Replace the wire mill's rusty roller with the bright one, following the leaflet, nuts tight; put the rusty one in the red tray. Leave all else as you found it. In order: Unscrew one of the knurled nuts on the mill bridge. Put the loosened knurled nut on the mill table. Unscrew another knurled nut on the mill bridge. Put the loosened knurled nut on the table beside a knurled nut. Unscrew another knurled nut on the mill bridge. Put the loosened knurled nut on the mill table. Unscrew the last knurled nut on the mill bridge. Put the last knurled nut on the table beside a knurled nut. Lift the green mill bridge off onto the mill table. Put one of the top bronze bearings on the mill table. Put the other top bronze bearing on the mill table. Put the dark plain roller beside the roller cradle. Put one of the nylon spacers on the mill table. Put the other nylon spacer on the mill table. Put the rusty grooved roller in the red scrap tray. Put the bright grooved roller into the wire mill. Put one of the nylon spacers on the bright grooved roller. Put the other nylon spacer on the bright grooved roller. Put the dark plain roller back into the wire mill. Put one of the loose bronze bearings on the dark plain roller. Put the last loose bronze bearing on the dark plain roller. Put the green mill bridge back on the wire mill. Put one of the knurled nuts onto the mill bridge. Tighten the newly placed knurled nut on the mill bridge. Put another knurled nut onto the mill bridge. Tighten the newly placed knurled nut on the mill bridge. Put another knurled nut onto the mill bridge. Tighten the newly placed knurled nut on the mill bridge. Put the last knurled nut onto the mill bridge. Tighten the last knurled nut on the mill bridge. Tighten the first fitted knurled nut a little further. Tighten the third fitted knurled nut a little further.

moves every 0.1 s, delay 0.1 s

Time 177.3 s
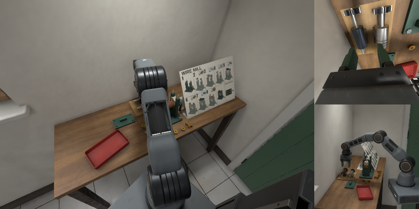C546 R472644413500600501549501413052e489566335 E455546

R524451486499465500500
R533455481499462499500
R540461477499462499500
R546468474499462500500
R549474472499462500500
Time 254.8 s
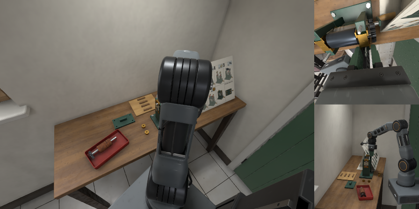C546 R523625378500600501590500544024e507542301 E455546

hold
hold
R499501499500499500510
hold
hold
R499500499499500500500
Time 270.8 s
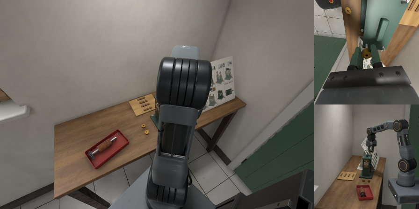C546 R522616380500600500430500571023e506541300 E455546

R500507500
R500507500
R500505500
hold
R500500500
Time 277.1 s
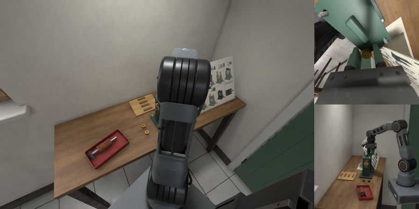C546 R522622380500600500494500600033e506542302 E455546

R500500500500446500467
R500500501500461500500
R500499500500477500500
R500500500500490500500
hold
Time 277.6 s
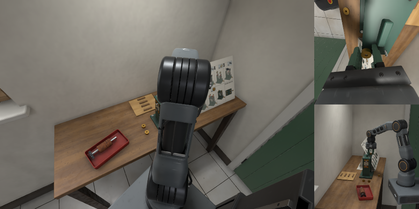C546 R522621380500600500430500572025e506542302 E455546

hold
hold
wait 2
R499500500500523500500
R499500500500546500500
R499500500500556500500
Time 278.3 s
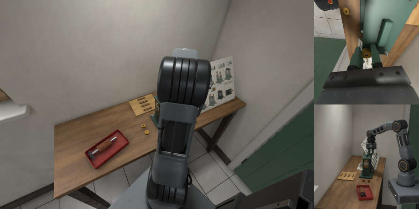C546 R522621380500600500439500579023e506542302 E455546

R499500500500558500500
R499500500500558500500
R499500500500557500500
R499500500500557499500
R499500500500558499500
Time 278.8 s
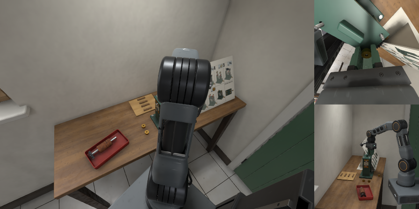C546 R522622380500600500537500593023e506542302 E455546

R499500500501558499500
R499500501501558499500
R499500501501557499500
R499500500501557500500
R499500500501557499500
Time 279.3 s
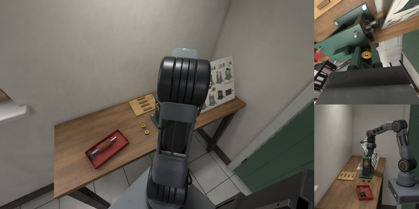C546 R522622380500600500599500514023e506542302 E455546

R500500500500558499500
R499500500500558499500
R499500500500557499500
R500500500500557499500
R500500500500557499500
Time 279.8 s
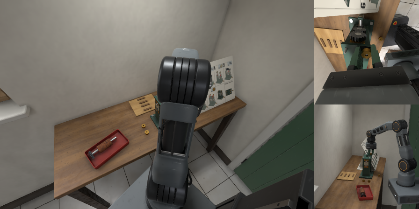C546 R522622380500600500562500421023e506542302 E455546

R500500500500557499500
R500500500500557499500
R499500500500557499500
R500500500500557499500
R500500500500557499500
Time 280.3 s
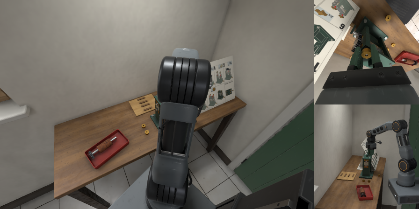C546 R522622380500600500462500407023e506542302 E455546

R500500500501554499510
R500500500501539499500
R499500500500523500500
R499500500500510500500
hold
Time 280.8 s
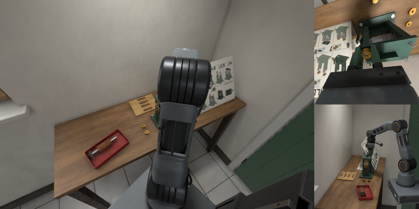C546 R522622380500600500407500462023e507542302 E455546

hold
hold
hold
hold
R500500500500477500500
R501500500500454500500
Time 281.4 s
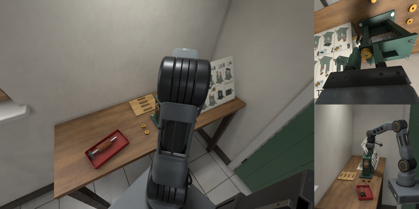C546 R522622380500600500407500465033e507542302 E455546

R500500500500444500500
R500500500500443500500
R500500500500443500500
R500500500499443500500
R500500500499443500500
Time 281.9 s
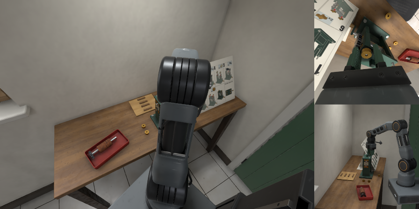C546 R522622380500600500475500403033e506542302 E455546

R500500500499443501500
R500500500500443501500
R500500500500443500500
R500500500500443500500
R500500500499443500500
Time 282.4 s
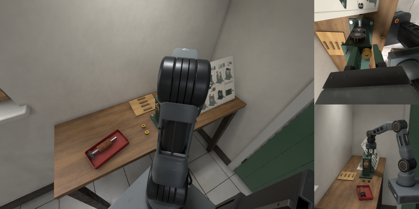C546 R522622380500600500571500430033e506542302 E455546

R500500500499444500500
R500500500500444500500
R500499500500443501500
R500499500499443501500
R500500501499443500500
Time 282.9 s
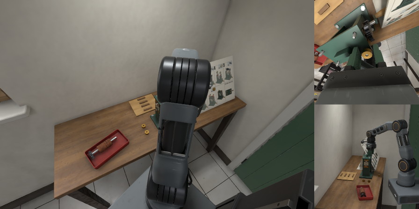C546 R522622380500600500596500527033e506542302 E455546

R500501500500443500500
R500500500500443500500
R500500500500443500500
R500500500500443500500
R500500500500443501500
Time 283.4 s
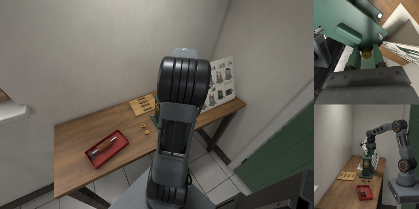C546 R522622380501600500525500597033e506542302 E455546

R500499500499444501500
R500500500500446500466
R500500500500460500500
R500500500500477500500
R500500500500491500500
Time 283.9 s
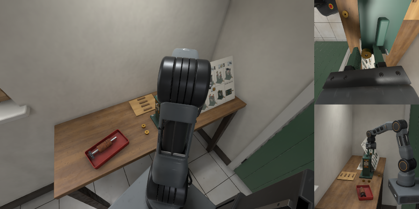C546 R522622380500600500436500577032e507542302 E455546

hold
R500500500500500500500
hold
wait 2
R499500500500523500500
R499500500500547500500
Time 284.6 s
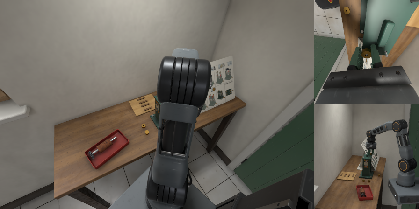C546 R522622380500600500432500573023e506542302 E455546

R500500500500556500500
R500500500501557499500
R500500500501557499500
R500500500500557500500
R500500500500557500500
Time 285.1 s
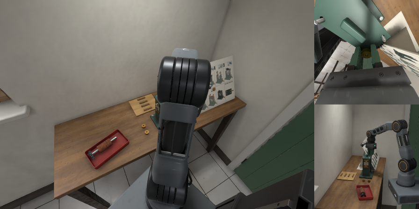C546 R522622380501600500528500596023e506542302 E455546

R500500500500557500500
R500500500501556500500
R500500500501557499500
R500500500500557499500
R499500500500557499500
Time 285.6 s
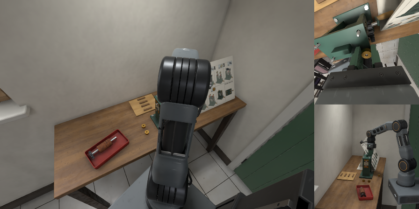C546 R522622380500600500597500524023e507542302 E455546

R499500500501557499500
R500500500501557499500
R500500500500557499500
R499500500500557500500
R499500500500556499500
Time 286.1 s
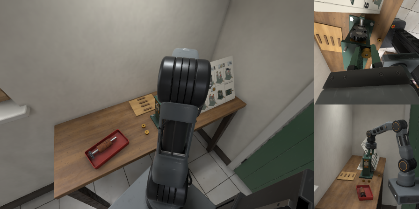C546 R522622380500600500569500428023e507542302 E455546

R499500500500556499500
R499500500500557499500
R499500500500557500500
R499500500500557500500
R499500500500557500500
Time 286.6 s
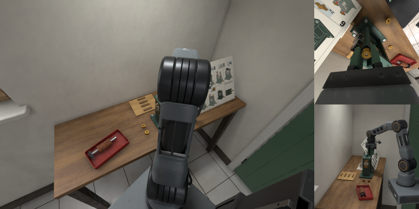C546 R522622380500600500473500404023e506542302 E455546

R499500500501557499500
R499500500501554499510
R499500500500540500500
R499500500500523500500
R499500500500510500500
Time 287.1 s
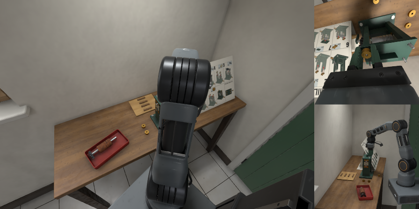C546 R522622380500600500408500460023e506542302 E455546

hold
hold
hold
hold
R501500500500477500500
R501500500500453500500
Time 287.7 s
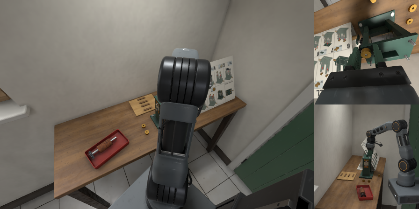C546 R522622380500600500408500462033e507542302 E455546

R500500500500444500500
R500500500500443500500
R500500500500443500500
R500500500499443501500
R500500500499443501500
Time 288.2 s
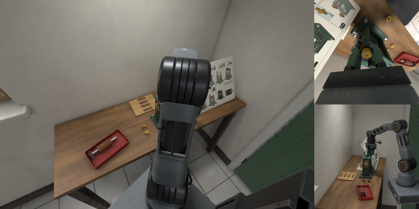C546 R522622380500600500485500401033e506542302 E455546

R500500501500443500500
R500500500500443500500
R500500500500443500500
R500500500499444500500
R500500500499444500500
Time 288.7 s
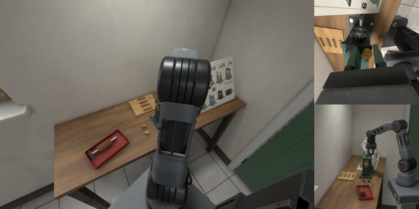C546 R522622380500600500578500438033e506542302 E455546

R500500500500443501500
R500500500500443501500
R500500500500443500500
R499500500500443500500
R500500500499443500500
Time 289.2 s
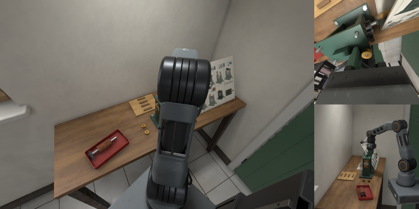C546 R522622380500600500593500537033e507542302 E455546

R500499500499443500500
R500500500500443500500
R500500500500443500500
R500500500500443500500
R500500500500443500500
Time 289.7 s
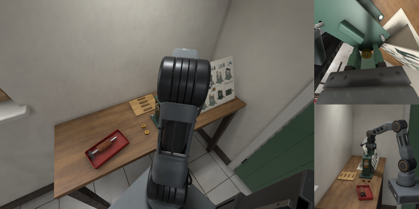C546 R522622380501600500515500599033e506542302 E455546

R500500500500444501500
R500500500499446500467
R500500500499461500500
R500500500500477500500
R500500500500490500500
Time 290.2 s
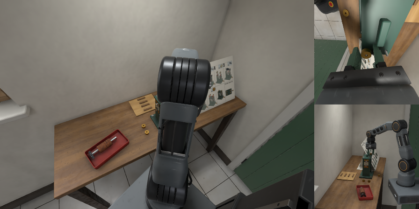C546 R522622380500600500434500575032e507542302 E455546

hold
hold
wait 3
R499500500500523500500
R499500500501547500500
R499500500501557500500
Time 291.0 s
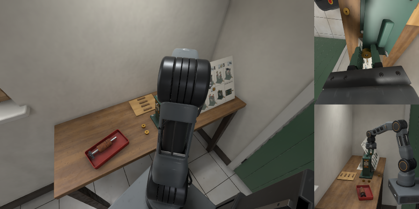C546 R522622380500600500438500579023e506542302 E455546

R499500500500558500500
R499500500500558500500
R499500500501558500500
R499500500501558499500
R499500500500558499500
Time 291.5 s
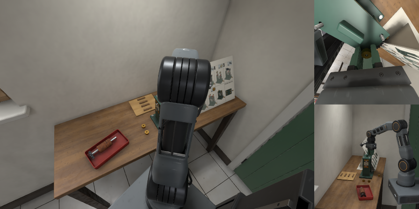C546 R522622380500600500537500593023e506542302 E455546

R500500500500558500500
R500500500501558500500
R500500500501557499500
R499500500500557499500
R499500500500557500500
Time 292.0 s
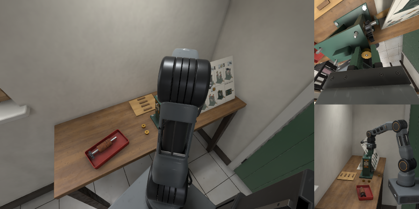C546 R522622380500600500599500514023e506542302 E455546

R499500500500557499500
R499500500500557499500
R499500500500557499500
R499500500500557499500
R499500500500557499500
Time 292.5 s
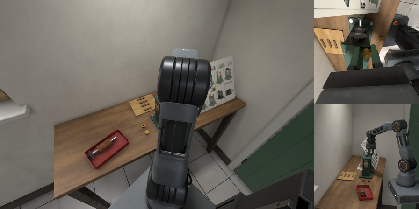C546 R522622380500600500561500421023e506542302 E455546

R499500500500557500500
R499500500501557500500
R499500500501556500500
R499500500500557500500
R499500500500557499500
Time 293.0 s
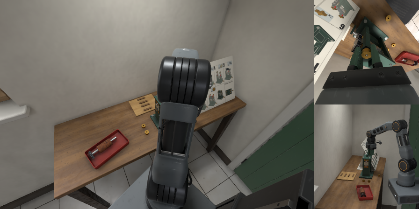C546 R522622380500600500463500407023e506542302 E455546

R499500500500554499510
R499500500501539500500
R499500500501523500500
R499500500500510500500
hold
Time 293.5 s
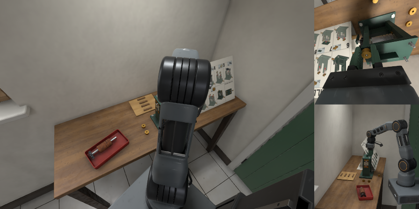C546 R522622380500600500407500462023e506542302 E455546

hold
hold
hold
hold
R501499500500477500500
R501499500500454500500
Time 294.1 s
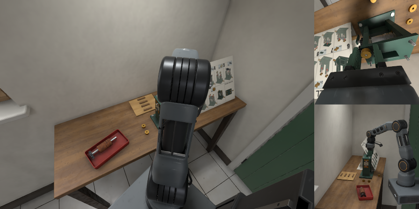C546 R522622380500600500408500461033e507542302 E455546

R500500500500445500500
R500500500500444500500
R500500500500443500500
R500500500500443500500
R500500500499444500500
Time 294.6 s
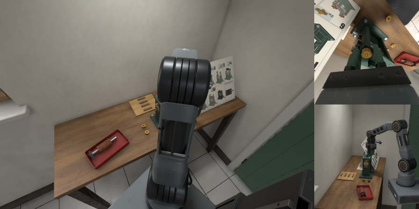C546 R522622380500600500484500401033e506542302 E455546

R500500500499444500500
R500500501499443501500
R500500500500443501500
R500500500500444500500
R500500500500444500500
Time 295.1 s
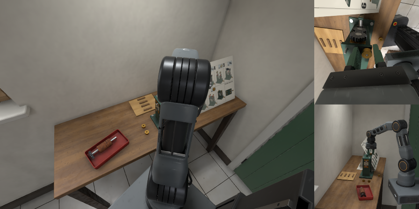C546 R522622380500600500577500436033e507542302 E455546

R500500500499444500500
R500500500499444500500
R500500500500444500500
R500500500500443501500
R500500500500443501500
